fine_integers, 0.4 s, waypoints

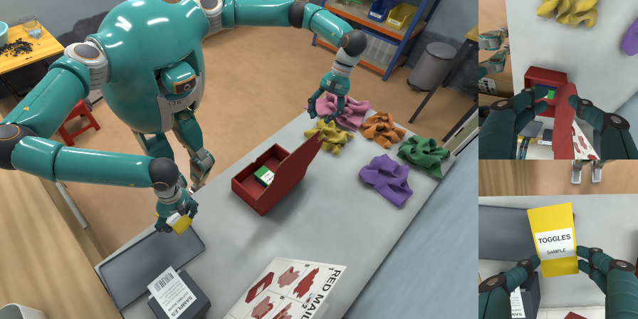R 472 -301 900, 0 -1 -100, 1 100 -1, 50, tips 0 -34 145, 12 32 146, -12 34 147. L 567 241 1007, 4 -34 -94, 99 14 -1, 29, tips 0 23 145, 12 -22 147, -12 -22 147. Base. Camera 823 -435 1633, -41 45 -79, 72 69 2
47175,-30117,89985,210,31380,-144,4959,0,-3367,14520,1152,3186,14640,-1152,3420,14662,56693,24133,100746,18701,21634,-3414,2864,0,2329,14509,1151,-2247,14655,-1152,-2243,14653,0,0,0

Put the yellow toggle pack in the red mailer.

50063,-13894,90862,346,31330,-31,3470,0,-1136,13851,1151,1439,14169,-1152,1576,14197,56684,24148,100781,18697,21624,-3415,2843,0,2338,14507,1152,-2277,14645,-1151,-2205,14662,1,1,0
